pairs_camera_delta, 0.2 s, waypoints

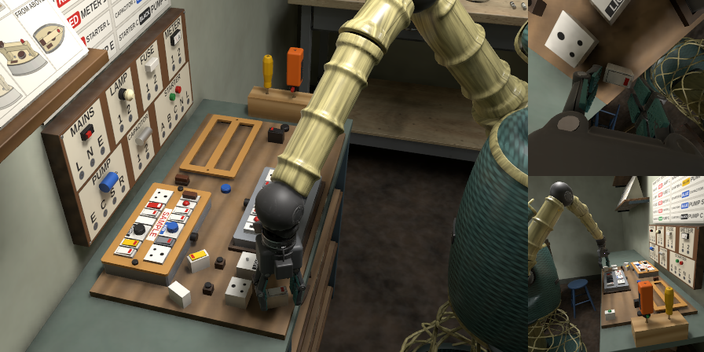R 29 236 1159, 1 79 61, 98 -13 15, 56. Camera 965, -1 -79 -62

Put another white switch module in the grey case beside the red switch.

position x=+0 y=+0 z=+0 grip=-26
